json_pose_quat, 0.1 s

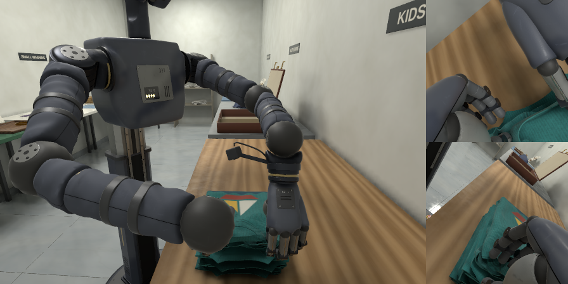R 491 -167 86, -18 22 -96, -59 75 28, 27, tips 15 27 125, 21 67 125, 4 69 125, -12 67 121, -28 69 109. L 596 -84 87, -20 20 -96, -59 75 28, 19, tips 15 -31 124, 21 -65 125, 4 -64 125, -12 -60 122, -28 -61 109. Base. Camera 791 -481 443, -64 71 -29, 75 66 -2
{"right": {"position": [0.491, -0.167, 0.086], "rotation": [0.047, 0.325, -0.935, -0.135], "gripper": 0.027, "thumb": [0.015, 0.027, 0.125], "index": [0.021, 0.067, 0.125], "middle": [0.004, 0.069, 0.125], "ring": [-0.012, 0.067, 0.121], "little": [-0.028, 0.069, 0.109]}, "left": {"position": [0.596, -0.084, 0.087], "rotation": [0.063, 0.327, -0.934, -0.126], "gripper": 0.019, "thumb": [0.015, -0.031, 0.124], "index": [0.021, -0.065, 0.125], "middle": [0.004, -0.064, 0.125], "ring": [-0.012, -0.060, 0.122], "little": [-0.028, -0.061, 0.109]}, "base": [0.000, 0.000, 0.000]}

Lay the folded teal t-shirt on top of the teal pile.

{"right": {"position": [0.495, -0.172, 0.085], "rotation": [0.044, 0.325, -0.936, -0.130], "thumb": [0.015, 0.026, 0.125], "index": [0.021, 0.068, 0.125], "ring": [-0.012, 0.069, 0.121]}, "left": {"position": [0.599, -0.089, 0.087], "rotation": [0.060, 0.327, -0.935, -0.123], "middle": [0.004, -0.065, 0.125]}}
